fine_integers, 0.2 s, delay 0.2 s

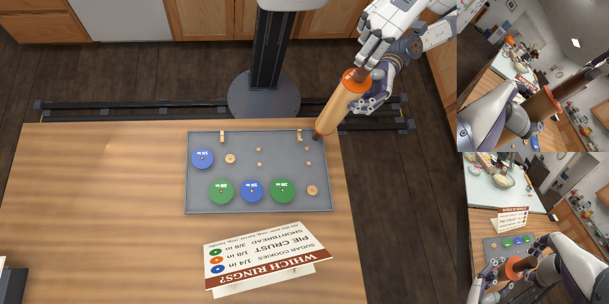R 550 58 422, 0 0 -100, 67 -74 0, 33, tips 15 23 124, 24 71 125, 6 71 125, -10 41 57, -22 41 52. L 549 64 286, 17 -99 0, -99 -17 -1, 52, tips 16 -14 124, 24 -82 126, 7 -82 125, -10 -43 56, -22 -42 51. Base. Camera 920 -243 880, -35 1 -94, 3 100 0
54960,5790,42161,-29329,-11225,5,3334,1488,2251,12395,2415,7113,12480,581,7057,12483,-990,4117,5728,-2189,4074,5165,54853,6368,28641,13316,-11316,13353,5235,1575,-1445,12413,2382,-8178,12552,669,-8182,12548,-1028,-4300,5596,-2229,-4209,5103,0,0,0

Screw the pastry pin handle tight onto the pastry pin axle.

54867,5773,42153,-22496,-21764,18,3611,1488,2151,12395,2419,7249,12452,581,7257,12483,-987,3985,6487,-2144,3974,5743,54874,6312,28425,13350,-11303,13323,3790,1679,-5449,11208,2174,-5989,12148,657,-6047,12013,-1061,-4246,5566,-2191,-4215,5103,1,-4,-1
